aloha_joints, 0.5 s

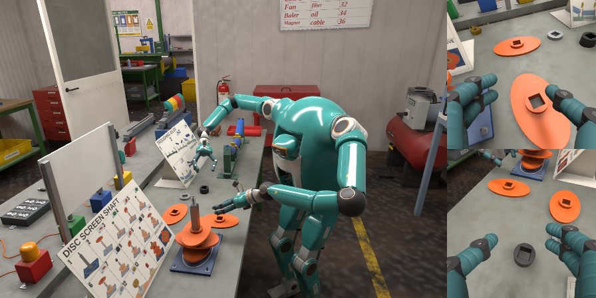R joints 19 91 -34 108 147 -37 -2, 412 -297 907, 34 75 -56, 93 -35 10, 61, tips 0 -39 146, 12 39 147, -12 39 147. L joints 57 55 -69 115 28 -27 122, 483 16 880, 51 -70 -51, -85 -51 -14, 61, tips 0 39 146, 12 -39 147, -12 -38 147. Torso joints 477. Base. Camera 956 964 1580, -43 -82 -38, -88 47 -4
[0.997, 0.952, -1.196, 2.001, 0.484, -0.473, 2.125, 0.48, 0.000, 0.039, 0.146, 0.012, -0.039, 0.147, -0.012, -0.038, 0.147, 0.340, 1.587, -0.598, 1.885, 2.569, -0.640, -0.037, 0.48, 0.000, -0.039, 0.146, 0.012, 0.039, 0.147, -0.012, 0.039, 0.147, 0.477, 0.000, 0.000, 0.000]

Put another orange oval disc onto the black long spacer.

[0.861, 0.828, -1.152, 1.965, 0.305, -0.533, 2.163, 0.48, 0.000, 0.039, 0.146, 0.012, -0.038, 0.147, -0.012, -0.038, 0.147, 0.264, 1.333, -0.529, 1.702, 2.482, -0.732, -0.203, 0.48, 0.000, -0.039, 0.145, 0.012, 0.038, 0.147, -0.012, 0.039, 0.147, 0.477, 0.000, 0.000, 0.000]
